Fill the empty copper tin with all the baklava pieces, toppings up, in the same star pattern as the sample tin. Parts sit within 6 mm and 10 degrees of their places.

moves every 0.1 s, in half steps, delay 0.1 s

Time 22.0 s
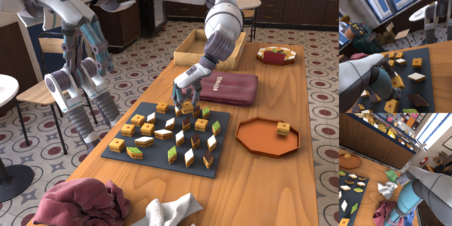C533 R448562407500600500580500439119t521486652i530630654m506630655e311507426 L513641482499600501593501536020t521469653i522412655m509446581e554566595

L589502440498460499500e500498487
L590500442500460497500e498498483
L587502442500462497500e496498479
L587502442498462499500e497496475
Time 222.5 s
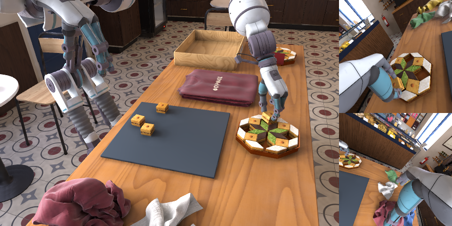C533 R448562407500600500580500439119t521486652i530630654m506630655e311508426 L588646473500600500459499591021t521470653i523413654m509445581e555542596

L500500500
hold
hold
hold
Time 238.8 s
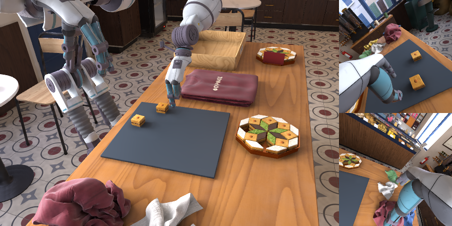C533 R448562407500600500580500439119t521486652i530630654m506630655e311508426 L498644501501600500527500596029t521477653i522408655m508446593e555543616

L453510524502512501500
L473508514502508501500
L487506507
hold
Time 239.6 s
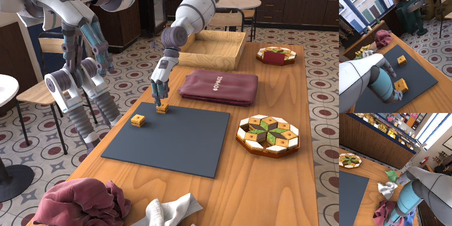C533 R448562407500600500580500439119t521486652i530630654m506630655e311507426 L486647506501600500536500593029t521477653i522408655m508446593e555545615

hold
hold
L497514498500502500500
L497530495500504503500
L498540496
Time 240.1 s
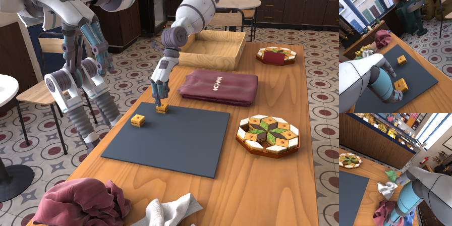C533 R448562407500600500580500439119t521486652i530630654m506630655e311507426 L486648506500600500536500593029t521477653i522408655m508446593e555546615

L501536498t500498500i500504500
L500526500t500495500i500507500
L499516502
L500506500t500495500i501507500
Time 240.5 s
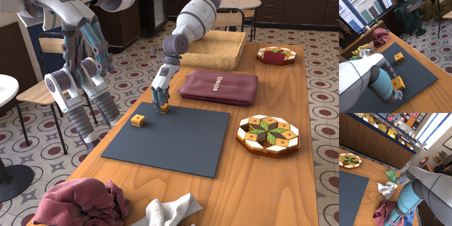C533 R448562407500600500580500439119t521486652i530630654m506630655e311507426 L486655506499600500537500593026t521475653i522411655m508446593e556551613

Lt500496500i501507500
Lt501498500i501505499
L500498500t501495499i501507498m500500496
L500486500
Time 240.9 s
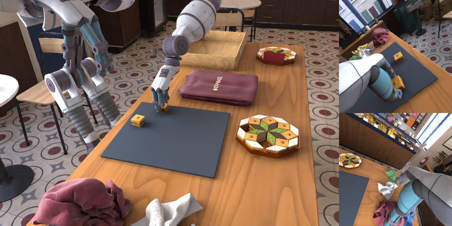C533 R448562407500600500580500439119t521486652i530630654m506630655e311507426 L486655506499600500537500593022t521473654i523415656m508446593e556552613

L500470500t501491499i501508499
L500454500t500491499m500500496e500458503
L503446500
L522456489501494498500i501508498m500500496
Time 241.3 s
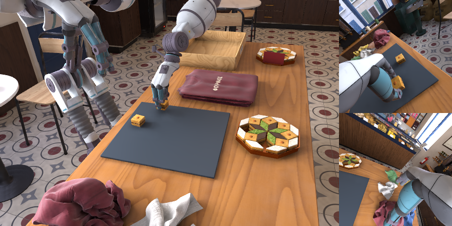C533 R448562407500600500580500439119t521486652i530630654m506630655e311507426 L486650506499600500537500593021t522472654i523416655m508446588e556548614

L544474474501486498500t501493499m500500496
L568488463500480500500
L585490455500474500500m500500497e500488500
L595492448500472500500
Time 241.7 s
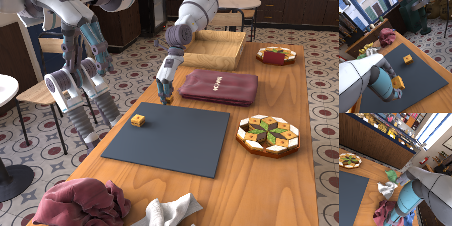C533 R448562407500600500580500439119t521486652i530630654m506630655e311508426 L492644502500600500532500595021t521472654i523416655m509446584e555542615

L598494445500472500500
L599496443500472500500e501500486
L601500445498472499500e501500480
L601502445498472499500
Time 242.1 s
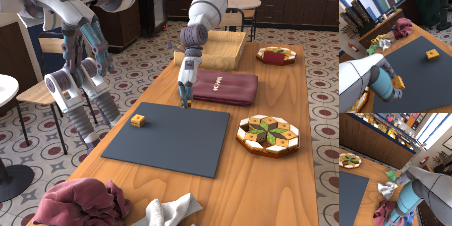C533 R448562407500600500580500439119t521486652i530630654m506630655e311508426 L511642492499600500513500599021t522472654i523416655m509446582e555541612

L602502446498472499500
L601502445501472498500e502508468
L602500443500472497500e500504462
L600502442500472497500e500506459
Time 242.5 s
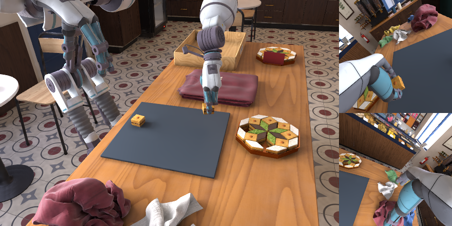C533 R448562407500600500580500439119t521486652i530630654m506630655e311508426 L534642480499600500491500600021t522472654i523416655m509446582e556542607

L601504445498472499500e500512459
L592512448498472499500e499518456
L586512453498472499500e498518458
L566510463500478497500
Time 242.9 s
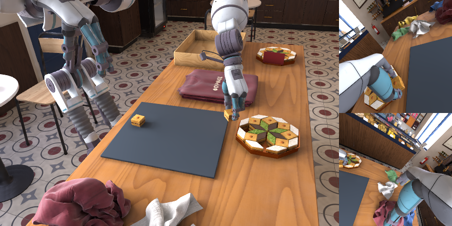C533 R448563407500600500580500439119t521486652i530630654m506630655e311508426 L555643469498600500471499596021t522472654i523416655m509446582e556543598

L546512475500484497500
L524508486500490497500
L513504493498494499500
hold
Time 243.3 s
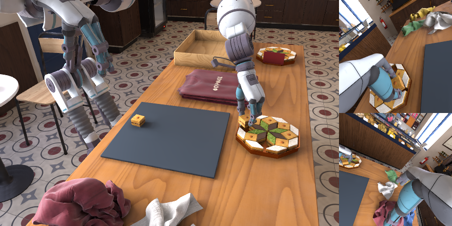C533 R448562407500600500580500439119t521486652i530630654m506630655e311507426 L565645463499600500460499591021t522472654i523416655m509446582e555546592

hold
hold
hold
hold
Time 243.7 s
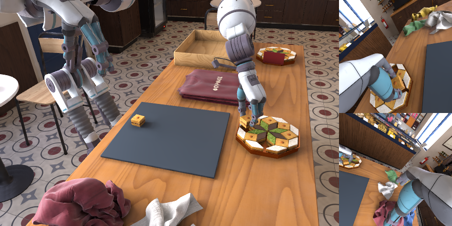C533 R448562407500600500580500439119t521486652i530630654m506630655e311507426 L566645462499600499459500591021t522472654i523416655m509446582e555547592

L502508501501498498500
L503516502
L502520501
L500518500
L500516500
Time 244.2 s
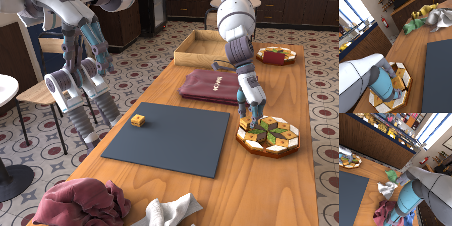C533 R448562407500600500580500439119t521486652i530630654m506630655e311507426 L566648463500600500458500591021t522472654i523416655m509446582e555548591

L499514502t501494499i500505499m500499499
Lt500498500i500502500m500499500e500498497
Lt500501500i500499500m500501500
Lm500501501
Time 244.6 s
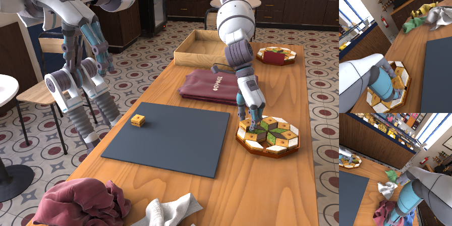C533 R448562407500600500580500439119t521486652i530630654m506630655e311507426 L566650463500600500458500591022t522473654i523416655m509445581e555550591

Lt500501500i500499500
Lt500501500
Lt500503500i500497500
Lt500505499i499493499m500500503
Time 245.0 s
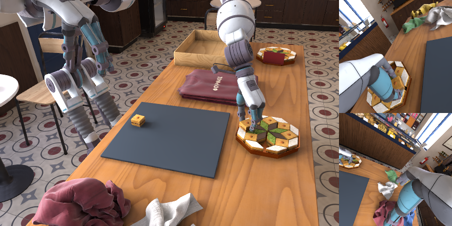C533 R448562407500600500580500439119t521486652i530630654m506630655e311507426 L566650463500600500458500591024t521474654i523414655m509446582e555549591

Lt500502499i499494499m500500507
Lt500499500i499497500m500500508
Lt500498500m500500507
Li500501500
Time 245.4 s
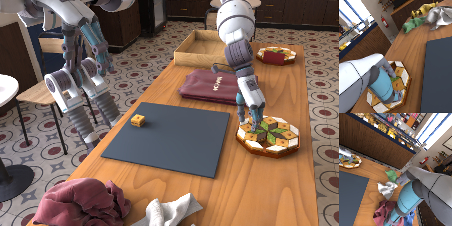C533 R448562407500600500580500439119t521486652i530630654m506630655e311507426 L566650463500600500458500591030t521477653i522408655m509446588e555549591

Lm500499503
hold
hold
L500488500
L497478500t500501500i500498500
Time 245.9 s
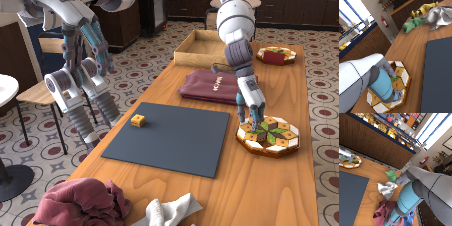C533 R448562407500600500580500439119t521486652i530630654m506630655e311507426 L566650463500600500458500591028t521476653i522409655m509445593e555549591

L479474504500506500500
L454482509500512500500
L430484513500518500500e502482514
L415486517500522500500e502480514
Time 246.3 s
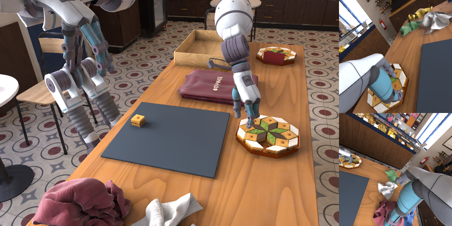C533 R448562407500600500580500439119t521486652i530630654m506630655e311507426 L560646464500600500463500593030t521476653i522407655m509445593e555547593

L404488521500526500500e500484516
L397492523502526501500e500490513
L396492522502526501500e499492507
L394498523502524501500e500496503
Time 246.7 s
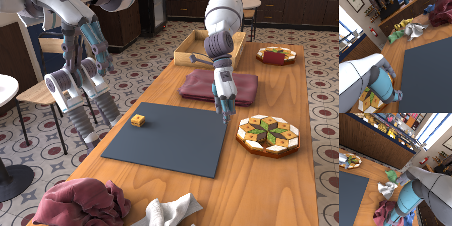C533 R448562407501600500580500439119t521486652i530630654m506630655e311507426 L543643467501600500477500597030t521477653i522407655m509445593e555544596

L397498520499524502500e500496500
L396498522500526503500
L396498522502526501500
L396500522502524501500
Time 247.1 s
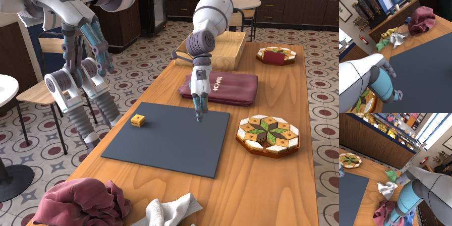C533 R448562407500600500580500439119t521486652i530630654m506630655e311507426 L522643471501600500495500600030t521477653i522407655m509445593e555543596

L394502520502524501500e499502482
L394500520499526502500e497498475
L394500520499526502500
L396502522502524501500
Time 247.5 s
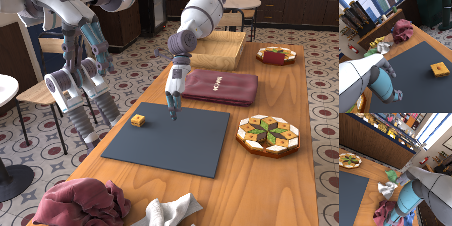C533 R448562407500600500580500439119t521486652i530630654m506630655e311507426 L497643476501600500515500599030t521477653i522407655m509445593e555544593

L396502522502524501500
L397506520502526501500e494508457
L403510519499526502500e492508455
L412510517499524502500
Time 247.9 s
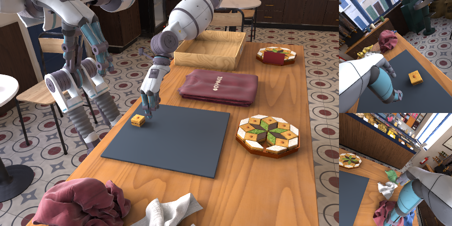C533 R448562407500600500580500439119t521486652i530630654m506630655e311508426 L476644480501600500532500595030t521477653i522407655m509445593e554546586

L429512515502520501500
L451510510502514501500
L472508506502508501500
L488504503499504502500
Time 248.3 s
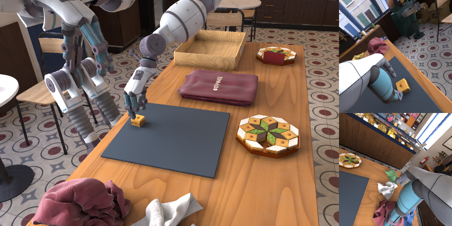C533 R448562407500600500580500439119t521486652i530630654m506630655e311507426 L463646483501600500544500590030t521477653i522407655m509445593e553548577

hold
hold
L500500500
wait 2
L502516501502502501500
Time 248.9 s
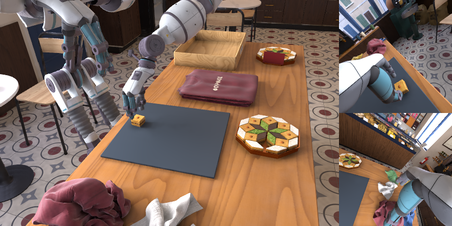C533 R448562407500600500580500439119t521486652i530630654m506630655e311508426 L462647483500600500545500590030t521477653i522407655m509445593e553549577

L503530502
L500540503
L500536500t500498500i500502500
L500526500t500495500i500505500e496514492
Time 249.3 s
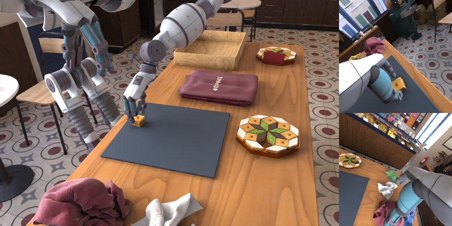C533 R448562407500600500580500439119t521486652i530630654m506630655e311508426 L463653484499600500545500589030t521477653i522407655m509445593e553553577

L500514500e498504493
Lt500496500i501505500e498502496
Lt500496500i501505500
Li501505500
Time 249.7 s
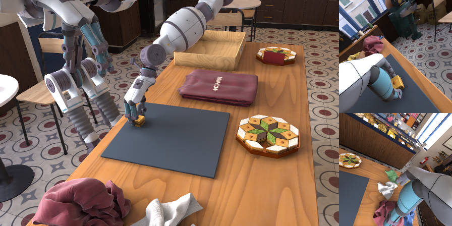C533 R448562407500600500580500439119t521486652i530630654m506630655e311508426 L462656484500600500545500589023t522472653i522412655m509445593e552555576

L500498500t500499500i500501500
L500486500t500496499i500504499m500501498
L500470500t500495499i500505499m500501496
L501454498501502498500t500493499i500507499
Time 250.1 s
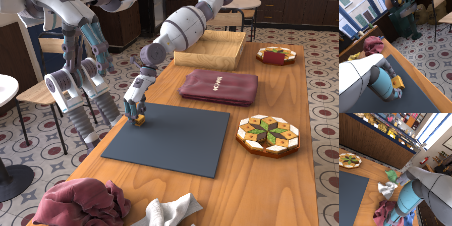C533 R448562407500600500580500439119t521486652i530630654m506630655e311508426 L462654484499600500545500589021t522471653i523413655m509446592e552554576

L504446498501500498500m500500496
L522458492500496500500i501506499m500500496
L544478484500490500500m500500496
L571490472500484500500m500500496e504478524
